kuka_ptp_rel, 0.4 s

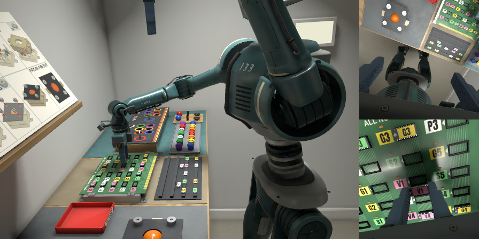R joints 57 46 -65 79 -112 86 -143, 516 -307 926, 0 1 -100, -14 -99 -1, 31. L joints 157 4 -117 69 -23 103 -125, 353 0 1438, 0 0 -100, 0 -100 0, 110. Torso joints 506. Base. Camera 339 830 1482, -5 -94 -34, -100 7 -7

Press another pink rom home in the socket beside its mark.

R: PTP_REL {A1 0.32, A2 -1.07, A3 -0.20, A4 -2.10, A5 -0.17, A6 -0.38, A7 -0.95}
R: GRIP(14.6)
L: PTP_REL {A1 -0.06, A2 0.02, A3 -0.03, A4 -0.03, A5 -0.03, A6 0.00, A7 -0.05}
